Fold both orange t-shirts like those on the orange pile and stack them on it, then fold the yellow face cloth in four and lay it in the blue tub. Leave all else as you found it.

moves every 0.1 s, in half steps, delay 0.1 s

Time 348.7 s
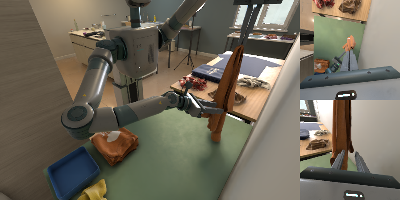C535 R580604381593532518519501402041e439578336 L588534391504599509590500456002e576476470

hold
hold
hold
hold
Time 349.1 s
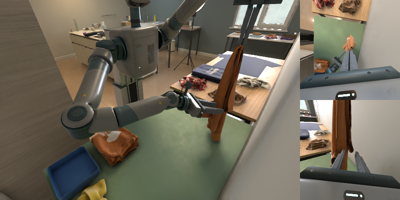C535 R580604381593532518519501402041e439578336 L588534391504599509590500456002e576476470

hold
hold
hold
hold
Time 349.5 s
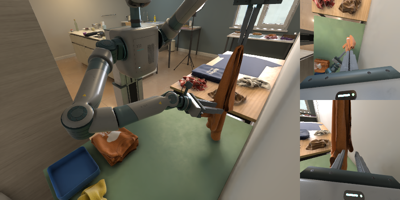C535 R580604381593532518519501402041e439578336 L588534391504599509590500456002e576476470

hold
hold
hold
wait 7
R503498501497494499491
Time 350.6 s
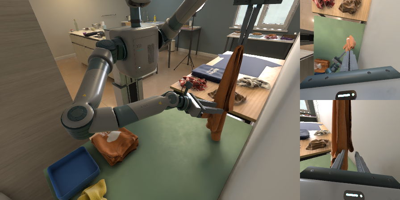C535 R580604381593532518519501402041e439578336 L588534391504599509590500456002e576476470

R504498498495486498500
R509498495494478497500
R510500492491472496500
R511498491490468494500
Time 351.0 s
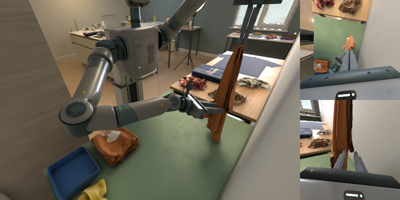C535 R581604380592532525526498404032e439573335 L588534391504599509590500456002e576476470

R512498489488466495500
R511498487488466495500
R511498487489466497500
R513498491489466497500
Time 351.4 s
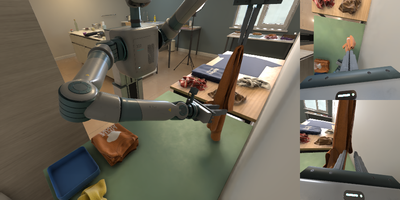C535 R583605378587530539543491410032e446554333 L588534391504599509590500456002e576476470

R515500494489466497500
R519504501487466498500
R523506508486466496500
R525504512489470497500
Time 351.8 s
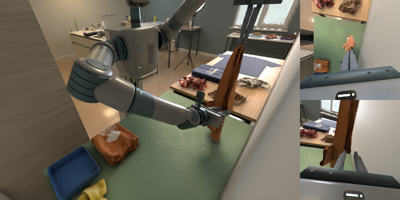C535 R585605377579531553559485421032e459539335 L588534391504599509590500456002e576476470

R523504512492476498500e562498516
R515502510495484498500
hold
hold
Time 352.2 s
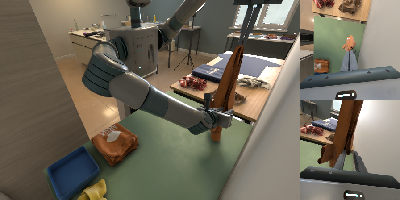C535 R589606378572533562569481430032e469536338 L588534391504599509590500456002e576476470

hold
hold
hold
hold
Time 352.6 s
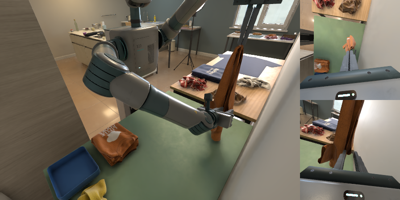C535 R589606378571533562569481430032e469537338 L588534391504599509590500456002e576476470

hold
R504502507
R508504510e507516501
R512508514e512526500
R515508515500500500496e514528501
R517506514
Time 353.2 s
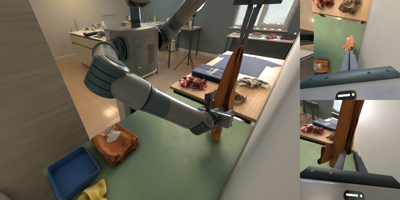C535 R590607379571533562569481430032e470538338 L588534391504599509590500456002e576476470

R518504513500500500492
R517504514
R517506514500500500492
R513504511
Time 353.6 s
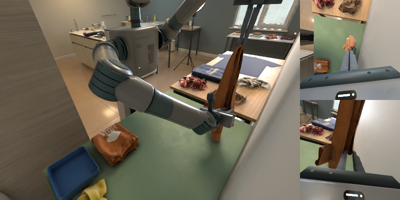C535 R593608381571533562569481431021e472541338 L588534391504599509590500456002e576476470

R509502509
hold
hold
hold
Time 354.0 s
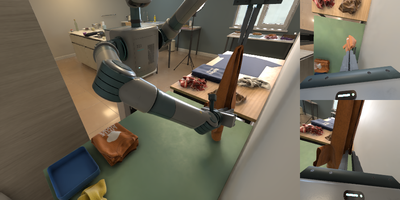C535 R594609382571532562569481431013e474542339 L588534391504599509590500456002e576476470

R500498504500500500493
R500498504500500500493
R500498504500500500495
hold
